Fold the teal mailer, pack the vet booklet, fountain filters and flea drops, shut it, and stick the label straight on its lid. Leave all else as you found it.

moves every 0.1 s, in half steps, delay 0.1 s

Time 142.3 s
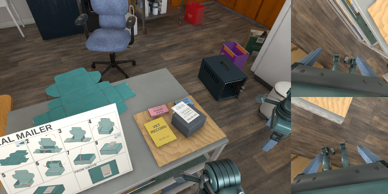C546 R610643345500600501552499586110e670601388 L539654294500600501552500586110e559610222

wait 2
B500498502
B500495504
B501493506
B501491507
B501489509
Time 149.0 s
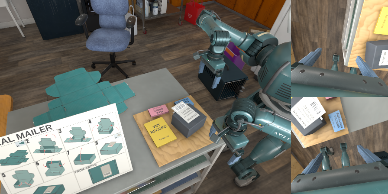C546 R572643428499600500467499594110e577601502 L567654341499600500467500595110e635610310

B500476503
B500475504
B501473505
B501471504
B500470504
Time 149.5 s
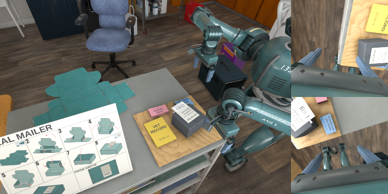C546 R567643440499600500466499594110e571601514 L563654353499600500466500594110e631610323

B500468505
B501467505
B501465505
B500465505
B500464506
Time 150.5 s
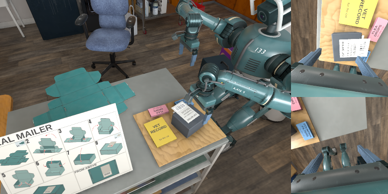C546 R552643474499600500461499592110e553601546 L551654387499600500462500592110e622610358

B500460506
B500460506
B501461506
B501461506
B501461506
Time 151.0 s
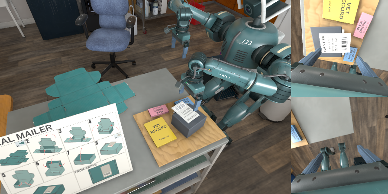C546 R544643490499600500459499591110e543601564 L545654403499600500460500592110e615610378

B501462506
B500462506
B500463505
B501464505
B501465505
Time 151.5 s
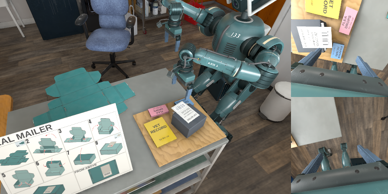C546 R535643507499600500458499591110e532601581 L538654420499600500458500591110e609610396

B501465506
B500467505
B500468505
B500470504
B501471504
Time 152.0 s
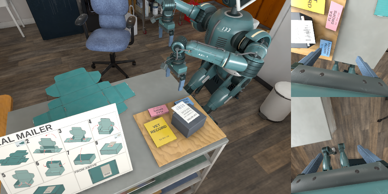C546 R527643521499600500456499590110e523601595 L532654434499600500456500590110e604610412

B501473504
B501475504
B500477504
B500478504
B500480503
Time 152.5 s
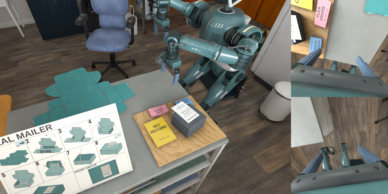C546 R521643532499600500454499589110e516601606 L527654445499600500455500589110e599610423

B500482502
B500485502
B500487502
B500489502
B501491502
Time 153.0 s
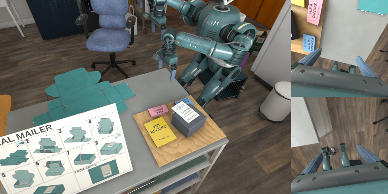C546 R517643538499600500454499589110e512601612 L524654451499600500454500589110e596610431

B501493501
B500495500
hold
hold
hold
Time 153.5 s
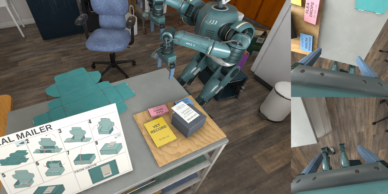C546 R516643540499600500454499589110e510601614 L523654453499600500454500589110e595610432

hold
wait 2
B500499502
B500496506
B500493510
B500491513
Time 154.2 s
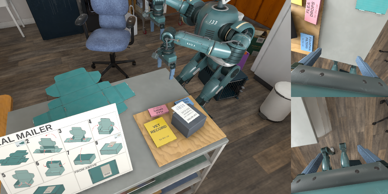C546 R516643540499600500452499588110e509601613 L524654453499600500452500588110e597610433

B500489517
B501486521
B501483524
B501481528
B501479531
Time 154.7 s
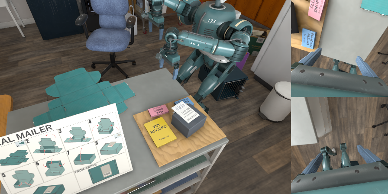C546 R513643538499600500446499584110e500601611 L528654452499600500446500584110e603610439

B501477534
B501476537
B501473540
B502471543
B502470545
